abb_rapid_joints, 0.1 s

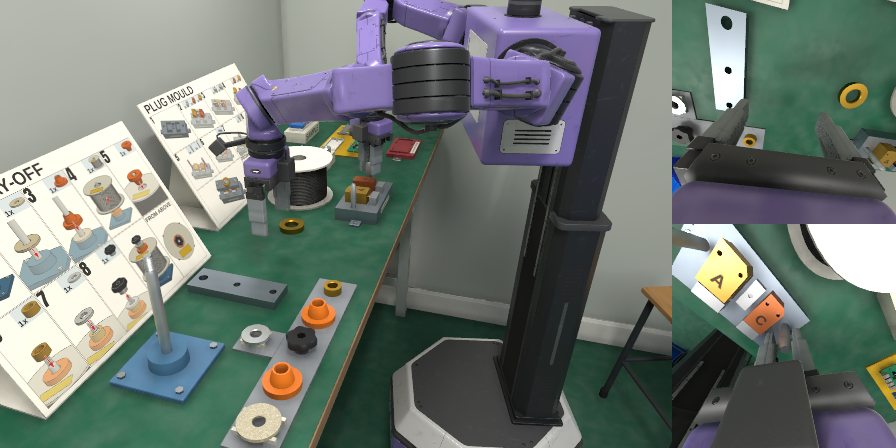R joints 109 35 61 131 -67 -78 68, 334 -84 70, 0 0 -100, 72 -69 0, 24. L joints 110 50 61 100 -54 -88 -123, 515 244 105, 0 0 -100, -24 -97 0, 94. Torso joints 730. Base. Camera 340 1093 553, 6 -88 -48, -100 -6 -1
T_ROB_R: MoveAbsJ [109.0,35.0,60.6,130.6,-67.2,-78.3,67.6], vmax, fine, tool0;
T_ROB_R: g_MoveTo 23.9;
T_ROB_L: MoveAbsJ [109.6,50.4,60.5,100.4,-53.9,-88.4,-122.7], vmax, fine, tool0;
T_ROB_L: g_MoveTo 94.0;
Set_torso [730.1];
Set_base [0.0,0.0,0.0];

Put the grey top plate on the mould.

T_ROB_R: MoveAbsJ [110.3,35.3,61.2,130.9,-65.2,-79.0,67.3], vmax, fine, tool0;
T_ROB_L: MoveAbsJ [109.1,51.0,60.4,99.6,-54.2,-88.2,-124.0], vmax, fine, tool0;
T_ROB_L: g_MoveTo 78.0;
Set_base [0.1,0.0,0.0];
